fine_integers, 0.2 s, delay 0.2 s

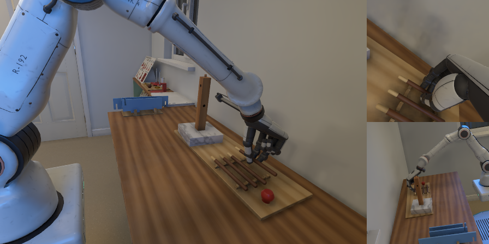R 731 -62 53, 0 0 -100, 100 -2 0, 8, tips 21 51 177, 34 80 178, 9 81 177, -14 58 83, -31 58 75. Base. Camera 230 -439 404, 44 81 -38, 89 -45 6
73096,-6173,5276,-22407,-21977,-18,817,2106,5085,17669,3433,7979,17834,851,8085,17749,-1387,5819,8314,-3053,5822,7506,0,0,0

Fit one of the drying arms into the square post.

74111,-3389,9927,-20091,-23901,-1008,0,2209,6041,17439,3313,7414,17648,900,7748,17645,-1476,6070,7912,-3053,5922,7206,-14,5,0
